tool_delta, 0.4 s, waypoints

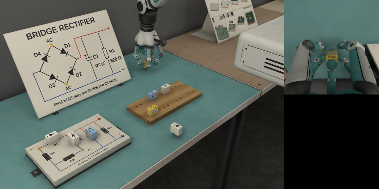R 26 590 1223, 0 100 0, -98 0 20, 38, tips 0 -37 146, 35 -11 147, 15 19 148, 12 -17 93, -22 -8 148. Camera 632, 0 53 85, 100 -1 0

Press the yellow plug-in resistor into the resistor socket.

R502501482500500499485t500501500i501500500m488492494r500500500l511508494
